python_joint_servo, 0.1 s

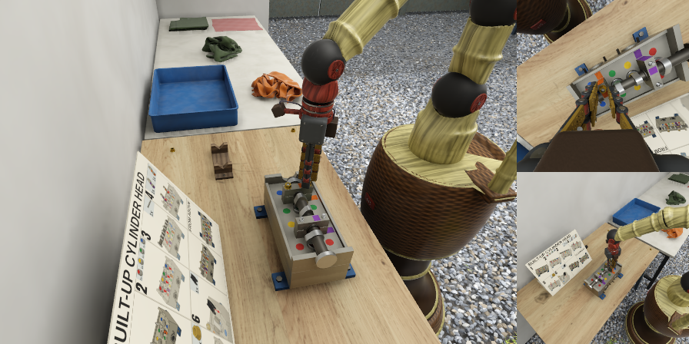R joints -17 -2 31 102 0 49 -137, 491 141 161, 0 0 -100, 43 90 0, 21. Torso joints 165. Base. Camera 722 709 659, -15 -76 -63, -98 18 1
arm.servo_j([-0.294, -0.038, 0.534, 1.779, 0.002, 0.860, -2.400])
arm.gripper.move(0.021)
torso.move(0.165)
base.move(0.000, 0.000, 0.000)

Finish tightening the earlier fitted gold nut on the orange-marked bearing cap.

arm.servo_j([-0.296, -0.037, 0.533, 1.778, 0.001, 0.862, -2.405])
arm.gripper.move(0.000)
